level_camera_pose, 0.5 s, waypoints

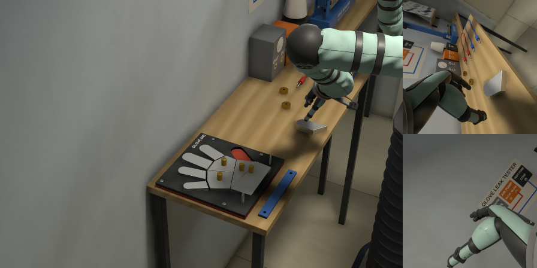R 293 614 1604, -90 -17 -41, -42 5 91, 81, tips 13 -10 103, 18 89 104, 3 89 105. L 280 1012 1441, -40 91 4, -12 0 -99, 35, tips 13 -6 104, 13 -72 105, 5 -36 62. Base. Camera 1096, -1 60 80, 100 2 0
R573654651410483459458505591081t500500500i500500500m500500500 L570753610460591504488500401035t500500500i500500500m500500500 B500500500

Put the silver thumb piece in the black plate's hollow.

R573654651410484459458505591081 L575762615464592515462500407035 B500499500
